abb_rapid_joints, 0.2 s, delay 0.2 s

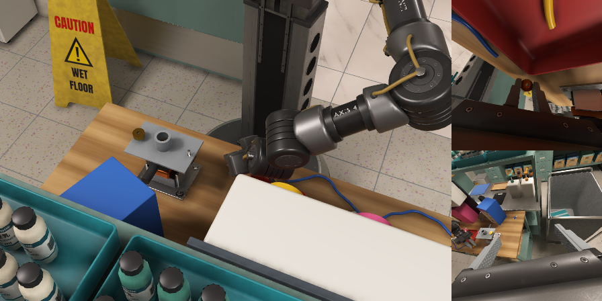R joints 20 106 12 138 -50 6 -51, 443 -373 428, 74 34 -58, 42 -91 -1, 110. L joints 83 40 -114 101 -46 26 25, 412 179 30, -37 -52 -77, 81 -59 1, 23. Torso joints 799. Camera 1029 536 972, -51 -33 -79, -54 84 -1
T_ROB_R: MoveAbsJ [19.8,105.7,12.1,138.3,-50.2,6.1,-51.5], vmax, fine, tool0;
T_ROB_R: g_MoveTo 110.0;
T_ROB_L: MoveAbsJ [82.7,40.5,-113.7,100.5,-46.4,26.1,24.5], vmax, fine, tool0;
T_ROB_L: g_MoveTo 22.9;
Set_torso [798.8];

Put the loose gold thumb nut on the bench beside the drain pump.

T_ROB_R: MoveAbsJ [19.2,106.0,12.4,138.2,-49.8,6.0,-51.5], vmax, fine, tool0;
T_ROB_L: MoveAbsJ [81.4,39.7,-114.1,98.7,-46.1,26.0,24.1], vmax, fine, tool0;
T_ROB_L: g_MoveTo 12.2;
